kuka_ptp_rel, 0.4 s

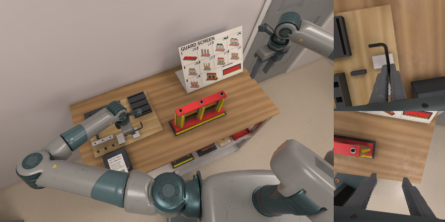R joints 102 35 -84 98 -79 101 -140, 608 -174 344, 0 -1 -100, 41 -91 1, 60. L joints 83 84 -102 125 -99 71 -24, 421 446 89, 3 -8 -100, -91 -40 0, 6. Torso joints 791. Base. Camera 24 229 1084, 46 3 -89, 1 -100 -3

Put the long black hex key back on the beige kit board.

L: PTP_REL {A1 -4.11, A2 -0.42, A3 -1.85, A4 -2.99, A5 -3.97, A6 -2.45, A7 -1.04}
L: GRIP(0.0)
